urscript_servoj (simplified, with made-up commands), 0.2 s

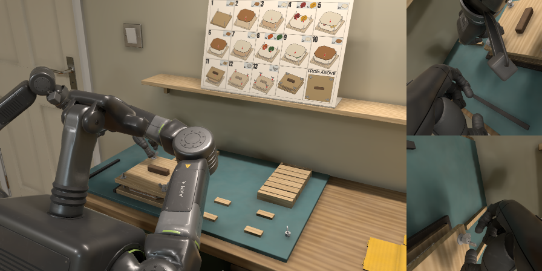R joints 136 -14 -87 67 64 -96 42, 601 137 78, 22 -48 -85, 91 42 -1, 16, tips 17 25 106, 17 68 108, 6 43 74, -10 42 65, -22 40 58. L joints 138 73 -74 108 107 -88 6, 495 309 130, 0 0 -100, -82 57 0, 16, tips 17 -25 107, 17 -68 108, 6 -44 74, -10 -40 66, -21 -39 59. Torso joints 55. Base. Camera -238 -512 578, 80 46 -39, 49 -87 -1
right: servoj([2.3737, -0.2468, -1.5231, 1.1743, 1.1150, -1.6763, 0.7327])
right: rq_move(214)
right: set_thumb([0.017, 0.025, 0.106])
right: set_index([0.017, 0.068, 0.108])
right: set_middle([0.006, 0.043, 0.074])
right: set_ring([-0.010, 0.042, 0.065])
right: set_little([-0.022, 0.040, 0.058])
left: servoj([2.4106, 1.2782, -1.2867, 1.8864, 1.8729, -1.5312, 0.1115])
left: rq_move(214)
left: set_thumb([0.017, -0.025, 0.107])
left: set_index([0.017, -0.068, 0.108])
left: set_middle([0.006, -0.044, 0.074])
left: set_ring([-0.010, -0.040, 0.066])
left: set_little([-0.021, -0.039, 0.059])
set_torso([0.055])
set_base([0.000, 0.000, 0.0000])

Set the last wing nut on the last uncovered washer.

right: servoj([2.3855, -0.1320, -1.5023, 1.2891, 1.1881, -1.6475, 0.6826])
right: rq_move(213)
right: set_ring([-0.010, 0.041, 0.065])
right: set_little([-0.021, 0.039, 0.059])
left: servoj([2.3964, 1.2814, -1.2955, 1.8927, 1.8671, -1.5179, 0.1099])
left: set_thumb([0.017, -0.026, 0.107])
left: set_index([0.018, -0.068, 0.108])
left: set_middle([0.006, -0.044, 0.073])
set_torso([0.059])
set_base([0.000, 0.000, -0.0003])
